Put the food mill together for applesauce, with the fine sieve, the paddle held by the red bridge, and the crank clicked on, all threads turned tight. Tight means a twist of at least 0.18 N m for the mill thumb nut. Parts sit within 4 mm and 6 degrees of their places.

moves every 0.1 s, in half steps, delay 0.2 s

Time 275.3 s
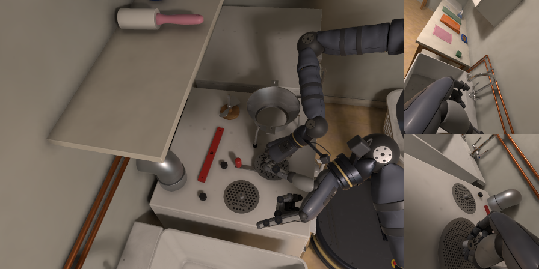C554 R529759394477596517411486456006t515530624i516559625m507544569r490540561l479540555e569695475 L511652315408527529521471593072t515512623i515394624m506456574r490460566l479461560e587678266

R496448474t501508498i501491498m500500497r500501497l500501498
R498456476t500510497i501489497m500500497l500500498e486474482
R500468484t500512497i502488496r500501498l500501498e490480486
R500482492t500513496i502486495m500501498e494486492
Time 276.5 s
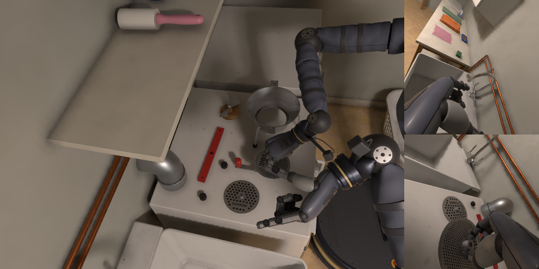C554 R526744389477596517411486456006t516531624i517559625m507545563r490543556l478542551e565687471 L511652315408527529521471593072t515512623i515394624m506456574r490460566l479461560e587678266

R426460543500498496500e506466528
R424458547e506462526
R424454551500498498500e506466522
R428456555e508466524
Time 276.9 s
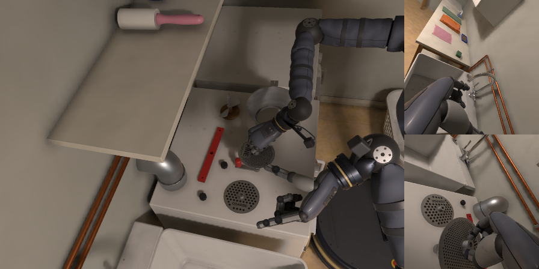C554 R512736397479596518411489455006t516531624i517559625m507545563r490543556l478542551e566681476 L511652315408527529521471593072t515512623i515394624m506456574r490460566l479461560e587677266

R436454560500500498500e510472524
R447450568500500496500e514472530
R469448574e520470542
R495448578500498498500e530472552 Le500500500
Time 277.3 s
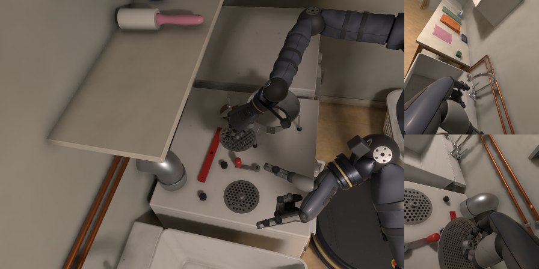C554 R497726409481597517411491455006t516531624i517559625m507545563r490543556l478542551e568674481 L511652315408527529521471593072t515512623i515394624m506456574r490460566l479461560e587677266

R527452574500498498500e542478564
R557466568e549482568
R578478557500498498500
R588488547500498496500
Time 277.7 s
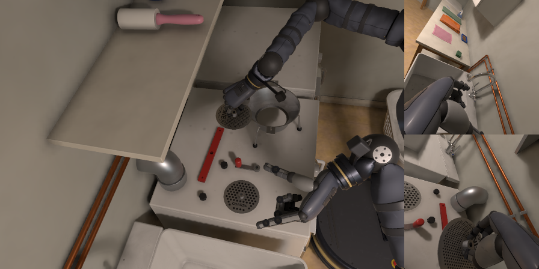C554 R499716425482597517412492454006t516531624i517559625m507545563r490543556l478542551e574669492 L511653315408527529521471593072t515512623i515394624m506456574r490460566l479461560e587677266

R592500539502500496500
R592510535502500496500
R586524529500498494500
R574534523t503517495e546506532
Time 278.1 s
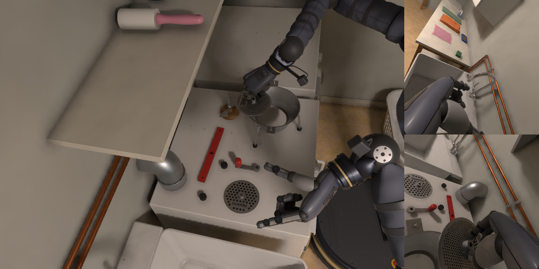C554 R517714435483597518412494453006t516531624i517559625m507545563r490543556l478542551e587667506 L511652315408527529521471593072t515512623i515394624m506456574r490460566l479461560e587677266

R554542516e532508520
R536544510502500498500e520516514
R520542504
R508534502500500496500
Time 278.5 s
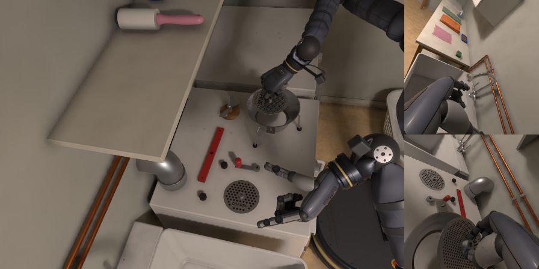C554 R531722440485597517412495452006t516531624i517559625m507545563r490543556l478542551e597669514 L511652315408527529521471593072t515512623i515394624m506456574r490460566l479461560e587678266

R504518500
hold
hold
hold
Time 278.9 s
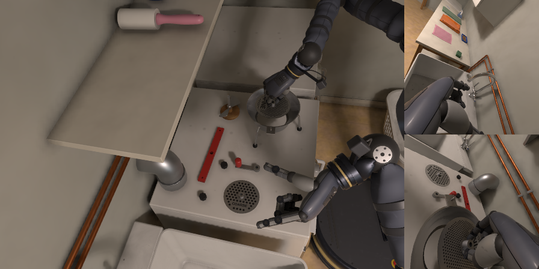C554 R533728440487598518412497452006t517531624i517559625m507545563r490543556l478542551e598672515 L511652315408527529521471593072t515512623i515394624m506456574r490460566l479461560e587677266

R500520500502500500500
R500544498504500500500
R500560498504500500500
R500562500
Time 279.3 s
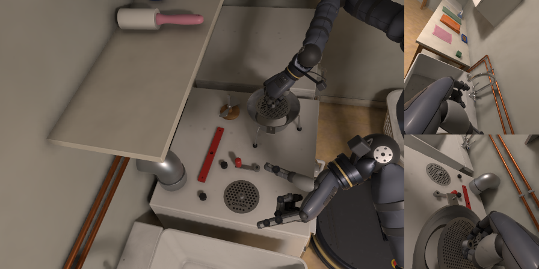C554 R533731440487597519412498452006t517531624i517559625m507545563r490543556l478542551e598673515 L511652315408527529521471593072t515512623i515394624m506456574r490460566l479461560e587677266

R500554500
R500540500
R500528500
R502520500t502513496i501489496
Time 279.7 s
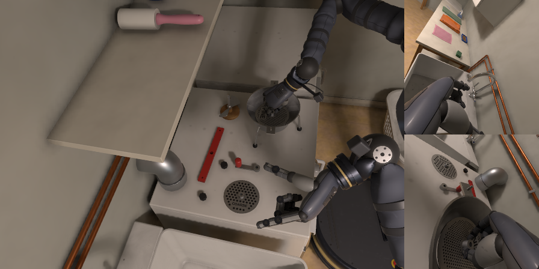C554 R533743440487597520412498452006t517531624i517559625m507545563r490543556l478542551e596679514 L511652315408527529521471593072t515512623i515394624m506456574r490460566l479461560e587677266

R502510500t500504499i500496499
Rt500499500i500501500
Rt500498500i501502500
R500498502t500497500i500503500
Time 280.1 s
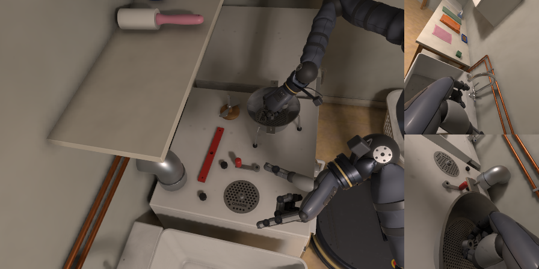C554 R533747440487597520412498452007t517530624i516560626m507545563r490543556l478542551e596682513 L511652315408527529521471593072t515512623i515394624m506456574r490460566l479461560e587677266

R500486500t500496500i500503500e498486500
R500472500t499493500i499509500m500499505r500500503l500498504
R500464500t499495500m500499506r500499503l500499503
R500462500502500500500t499497500i499506500m500500506r500498507l501498506
R502466500m499500506r500499503l500500503
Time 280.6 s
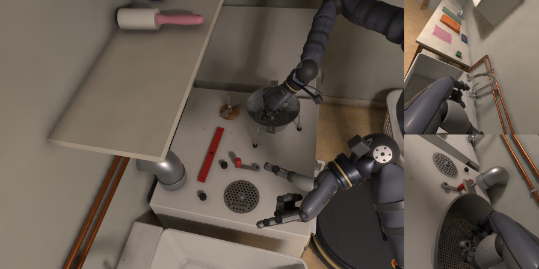C554 R533744440487597520412498452015t516525624i516565626m507545564r490543556l478541552e596679513 L511652315408527529521471593072t515512623i515394624m506456574r490460566l479461560e587677266

R500474500m499499505l500500503
R500486500m500500502r500500502l500500502
Rm500500502
hold
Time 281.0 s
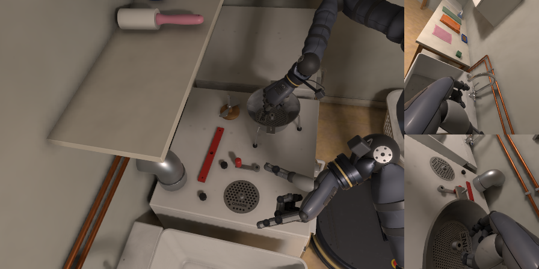C554 R533737440487597521412499452020t516522624i515571626m506544572r490541561l478540557e596677514 L511652315408527529521471593072t515512623i515394624m506456574r490460566l479461560e587677266

Rr500500502l501500501
R500498500498500500500t500504500i500495500r500499503l501499501
R496486504490506500500
R490472512482514502500t500504500i500494500
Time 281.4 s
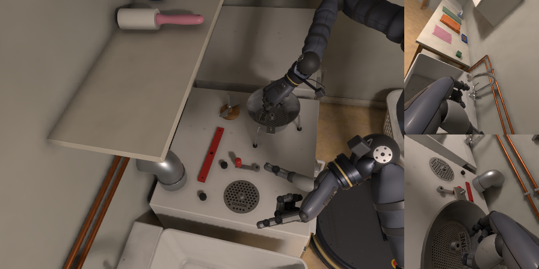C554 R533736440487597521412499452020t515522624i515571626m506544574r490541564l479540559e596676514 L511652315408527529521471593072t515512623i515394624m506456574r490460566l479461560e587677266

R478464528474524502500t500501500i500498499
R466460538464530502500t500505499i500494498m500500499r500501499l500500499
R456462548458534502500t499500500i500498500m500500501r499500500l500501500
R450468554456534502500t500504499i500495499m500500499r500500499l500500499
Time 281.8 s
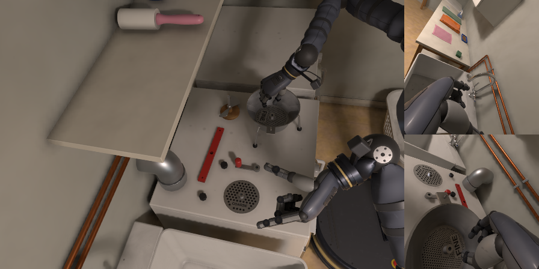C554 R530730444488599507407491464013t516526624i516566625m506544574r491540566l479539559e601676517 L511652315408527529521471593072t515512623i515394624m506456574r490460566l479461560e587677266

R446476556456536502500t500507498i501492498m500500497r500500497l500500498
R446482556456536502500t499500501i499502501m500500501r500500501l500500501
R446486556456536502500t499498501m500500502r500500501e516502506
R444494556456536502500m500500502e510504504
